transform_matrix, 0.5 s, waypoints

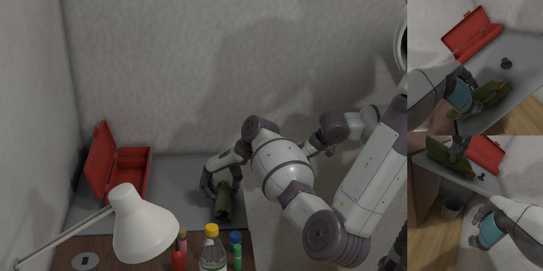R 396 -167 -25, 0 0 -100, 100 9 0, 32, tips 21 32 153, 30 84 155, 6 84 154. L 568 46 50, -1 1 -100, -98 -22 1, 34, tips 21 -28 154, 30 -83 155, 6 -82 155. Base. Camera 69 1449 1043, 32 -82 -47, -94 -35 -4
right matrix: -0.086 0.996 0.001 0.396 0.996 0.086 -0.002 -0.167 -0.003 0.000 -1.000 -0.025; gripper: 0.032; thumb: 0.021 0.032 0.153; index: 0.030 0.084 0.155; middle: 0.006 0.084 0.154
left matrix: 0.220 -0.975 -0.013 0.568 -0.975 -0.220 0.006 0.046 -0.009 0.012 -1.000 0.050; gripper: 0.034; thumb: 0.021 -0.028 0.154; index: 0.030 -0.083 0.155; middle: 0.006 -0.082 0.155
base: 0.000 0.000 0.000

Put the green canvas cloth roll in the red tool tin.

right matrix: -0.086 0.996 0.001 0.396 0.996 0.086 -0.003 -0.167 -0.003 0.000 -1.000 -0.026; thumb: 0.022 0.031 0.153; index: 0.030 0.085 0.154
left matrix: 0.243 -0.969 0.045 0.712 -0.970 -0.243 0.023 0.053 -0.011 -0.049 -0.999 0.109; gripper: 0.020; thumb: 0.022 -0.044 0.151; index: 0.030 -0.074 0.153; middle: 0.005 -0.075 0.153
